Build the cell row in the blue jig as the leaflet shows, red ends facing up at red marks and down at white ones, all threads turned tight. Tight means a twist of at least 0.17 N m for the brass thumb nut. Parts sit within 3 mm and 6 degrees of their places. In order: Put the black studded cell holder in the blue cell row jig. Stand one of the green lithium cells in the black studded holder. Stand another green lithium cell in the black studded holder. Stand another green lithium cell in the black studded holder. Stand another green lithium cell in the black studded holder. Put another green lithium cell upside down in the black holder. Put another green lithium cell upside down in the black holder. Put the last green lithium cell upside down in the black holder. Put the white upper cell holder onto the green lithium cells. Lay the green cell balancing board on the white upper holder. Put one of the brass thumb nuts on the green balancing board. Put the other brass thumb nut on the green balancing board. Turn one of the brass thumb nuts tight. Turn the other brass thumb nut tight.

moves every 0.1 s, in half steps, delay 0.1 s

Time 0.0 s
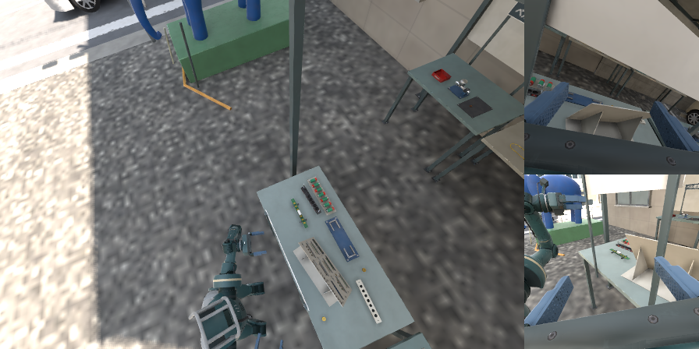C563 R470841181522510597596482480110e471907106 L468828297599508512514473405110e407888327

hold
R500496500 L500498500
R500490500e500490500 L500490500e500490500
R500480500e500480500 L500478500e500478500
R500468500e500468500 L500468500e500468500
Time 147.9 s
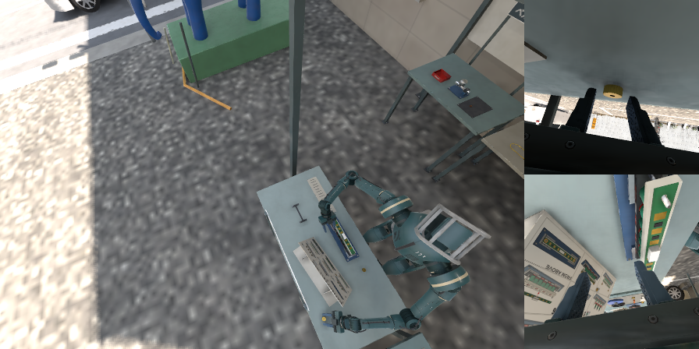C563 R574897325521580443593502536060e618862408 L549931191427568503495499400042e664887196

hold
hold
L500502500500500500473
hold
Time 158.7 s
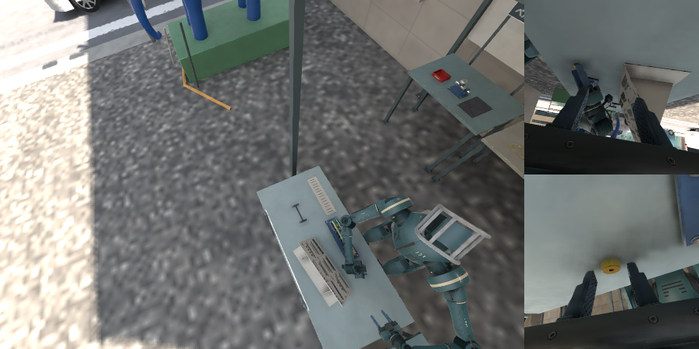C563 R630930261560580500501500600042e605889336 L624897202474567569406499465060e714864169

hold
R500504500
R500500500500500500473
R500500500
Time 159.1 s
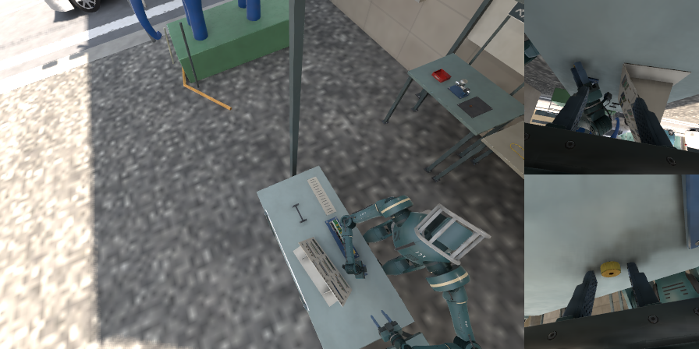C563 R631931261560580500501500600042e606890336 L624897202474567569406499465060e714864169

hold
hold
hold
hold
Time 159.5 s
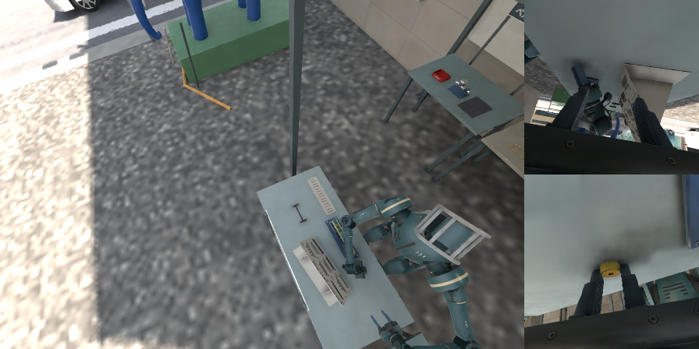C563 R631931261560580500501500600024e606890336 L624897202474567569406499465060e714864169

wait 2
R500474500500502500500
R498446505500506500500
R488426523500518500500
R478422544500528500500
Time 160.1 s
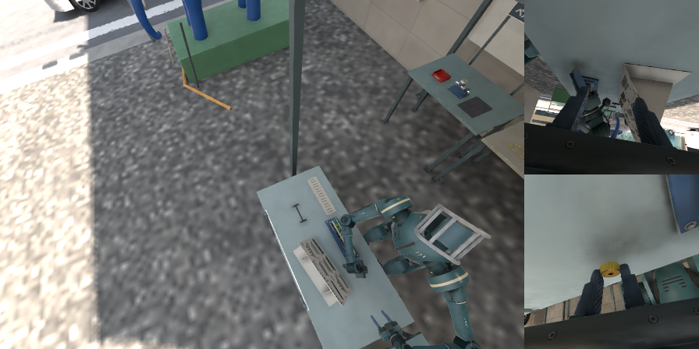C563 R630924262560580497504500600024e604889337 L624897202474567569406499465060e714864169

R468426562500532500500e477478590
R463434572500532500500
R463442577499532498500
R460448580501534497500
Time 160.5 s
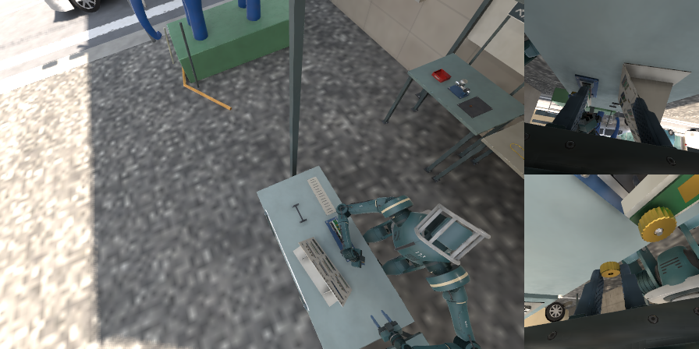C563 R623909275557580482528501596024e600885355 L624897202474567569406499465060e714864169

R457454583502534499500
R456460586502532499500
R457466588500532500500
R455472589500532500500
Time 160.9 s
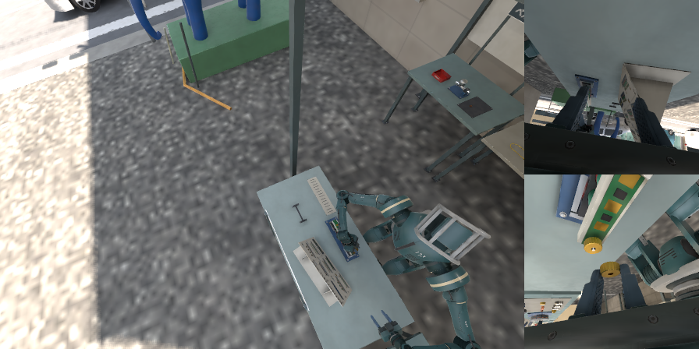C563 R613899296550580467554501584024e605877384 L624897202474567569406499465060e714864169

R454476591499532498500
R452482592499532498500
R452488592500532500500
R452494592502532499500
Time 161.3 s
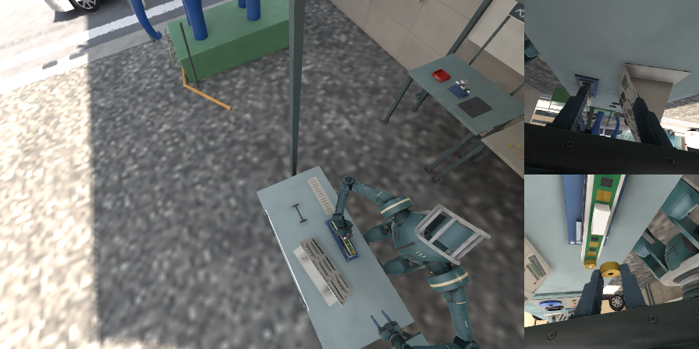C563 R605895313543579456570501571024e613869401 L624897202474567569406499465060e714864169

R450502593502534499500
R450512593500534500500
R453526589500532500500
R459536578500530500500
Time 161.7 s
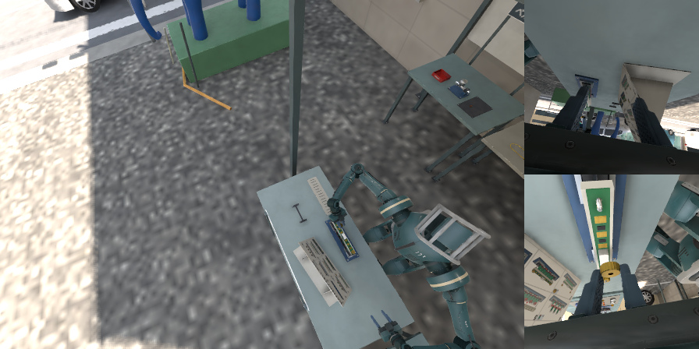C563 R593897335530579446587500549024e629848419 L624897202474567569406499465060e714864169

R473540553501524502500
R486538528501516502500
R495524509502508499500
hold
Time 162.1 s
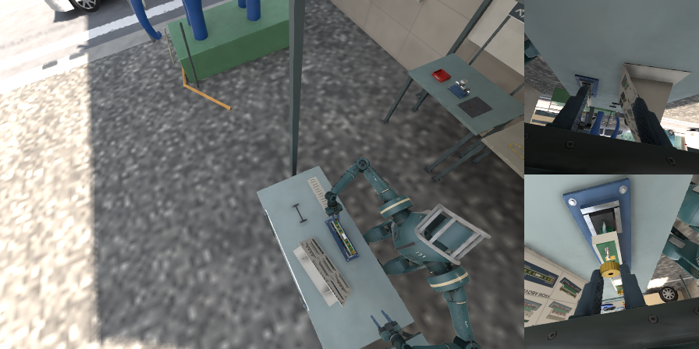C563 R589904343523579443593501538024e633841421 L624897202474567569406499465060e714864169

hold
hold
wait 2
R501500497
hold
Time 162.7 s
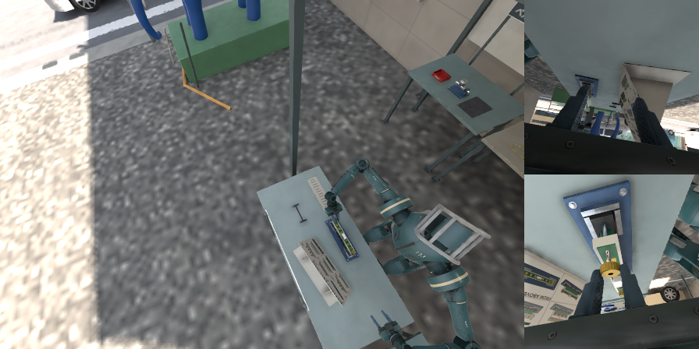C563 R589904342523579443593500537024e633842420 L624897202474567569406499465060e714864169

hold
hold
R501500497498500501500
R502502495
R502506495
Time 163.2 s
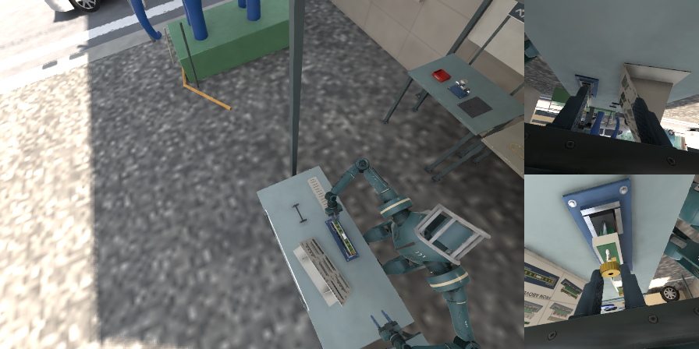C563 R589904342523579443593501537024e632842420 L624897202474567569406499465060e714864169

R501508497
R500508500
R500510500
R500512500
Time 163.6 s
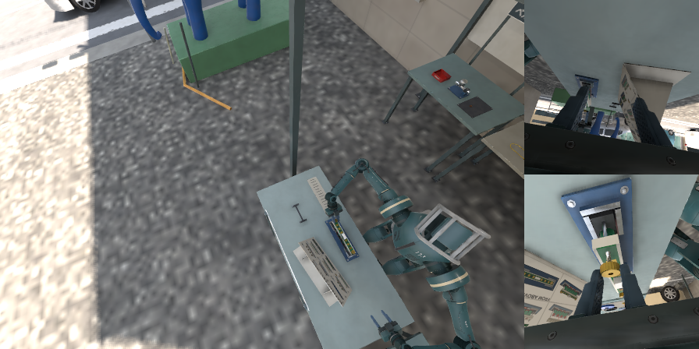C563 R589906341523579443593501537024e632843420 L624897202474567569406499465060e714864169

R500514500
R500516500
R499518503
R499510503
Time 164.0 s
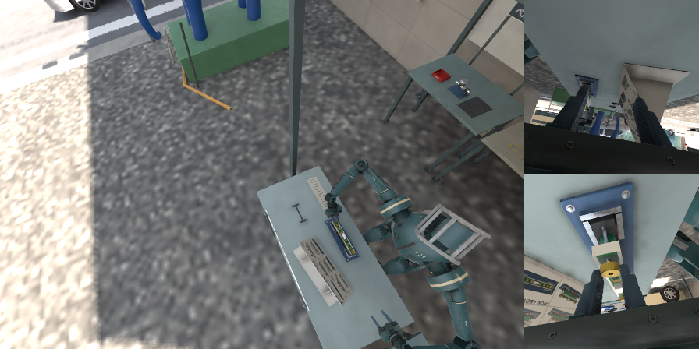C563 R590909341523579443593501538024e632844420 L624897202474567569406499465060e714864169

hold
hold
hold
Le500484496
Le499470492
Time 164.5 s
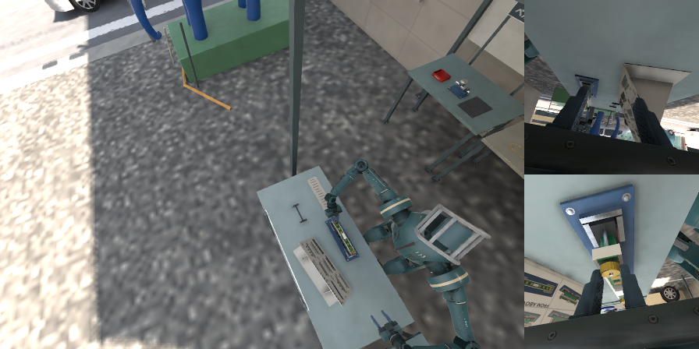C563 R590910341523579443593501538024e632845420 L624897202474567569406499465060e714864169

Le501464491
Le501468493
L500500500e499470494
Le498472494
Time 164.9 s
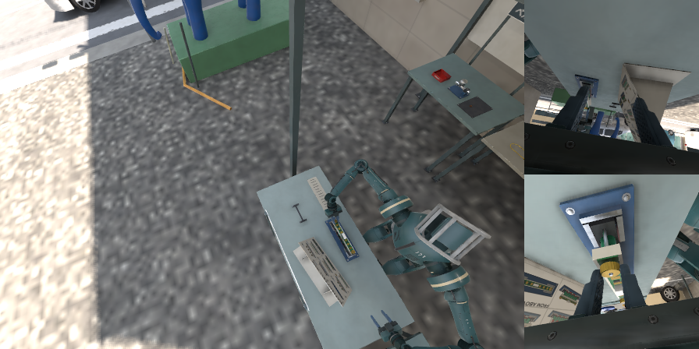C563 R590910341523579443593501538024e632845420 L624897202474567569406499465060e714858168

Le500474496
Le498478496
L500500500e498476496
Le497478497
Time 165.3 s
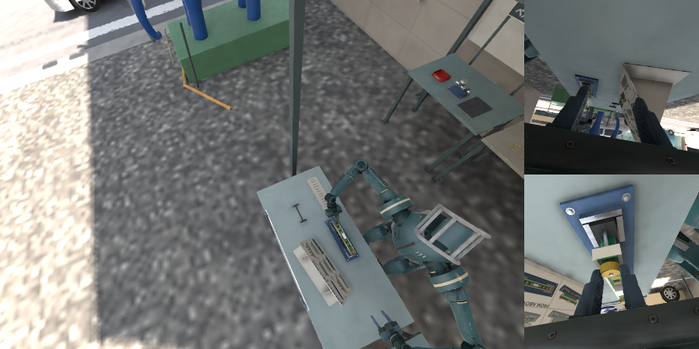C563 R590910341523579443593501538024e632845420 L624897202474568569406499465060e714852167

Le499482498
Le497478497
hold
L498500501503498501500e497480497
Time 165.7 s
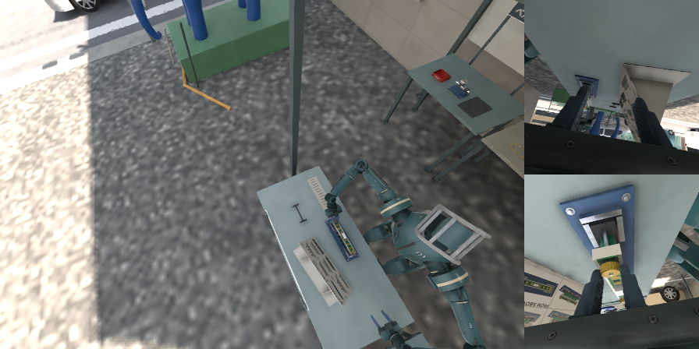C563 R590910341523579443593501538024e632845420 L624897202474568569406499465060e713847166

Le499480498
L500498500500500500500
hold
hold
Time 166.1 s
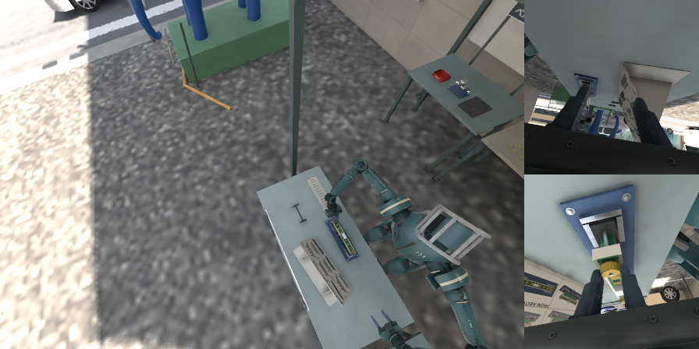C563 R590910341523579443593501538024e632845420 L624897202474567569406499465060e713844166

R498500501500502500510
hold
hold
hold
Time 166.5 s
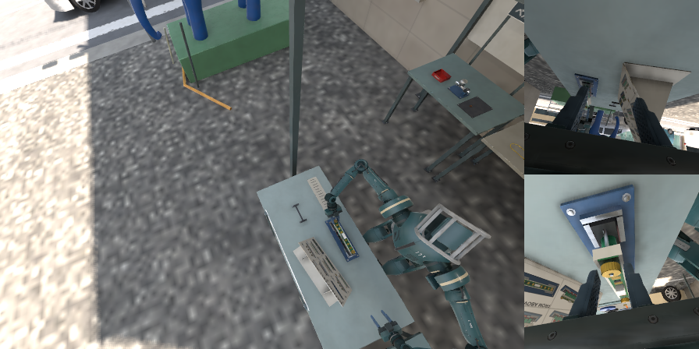C563 R589910341522579442593500537034e632844420 L624897202474567569406500465060e713844166

L500500500500500500474
R501486502503498501500 L497500514497496497500
R499468507505498502500 L493498535493492494500
R496466510514500507500 L489498561487488490500
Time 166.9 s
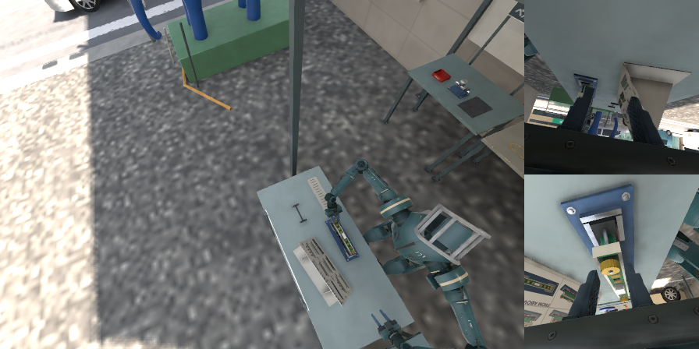C563 R589907342522580444593501537034e632843420 L624897206473569567407501462037e713844166

R499480507526500511500 L486498580483484486500
R499490503534500514500 L483496594481480482500e455482497
R500494500537500515500 L482496597481480482500
R499496498537500515500 L482496597482480484500
